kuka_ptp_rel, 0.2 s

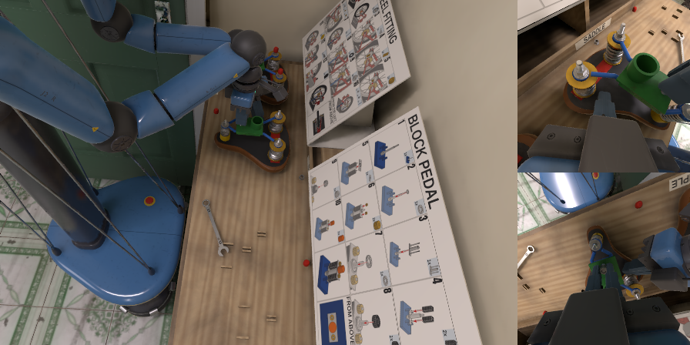R joints -38 18 89 0 -107 -133, 446 67 140, 0 0 -100, 16 99 0, 12. L joints 8 -2 88 46 -71 -78, 500 118 66, 37 -64 -68, -87 -50 -1, 0. Torso joints 815. Base. Camera 432 -544 865, 7 52 -85, 99 3 11

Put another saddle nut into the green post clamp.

R: PTP_REL {A1 -0.03, A2 -0.18, A3 -0.86, A4 -0.05, A5 1.04, A6 7.02}
R: GRIP(7.0)
L: PTP_REL {A1 0.01, A2 0.03, A3 -0.06, A4 0.01, A5 0.01, A6 -0.02}
L: GRIP(0.3)
